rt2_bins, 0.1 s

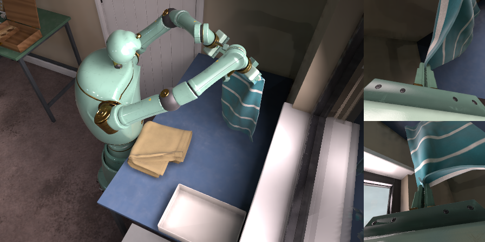R 698 -82 514, 55 36 -76, -55 84 0, 4. L 584 88 511, 60 38 -71, -59 -39 -71, 3. Base. Camera 443 -1018 1338, -4 63 -77, 100 6 0

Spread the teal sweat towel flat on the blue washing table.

0 128 128 128 128 128 128 255 128 128 128 128 128 128 255 128 129 129
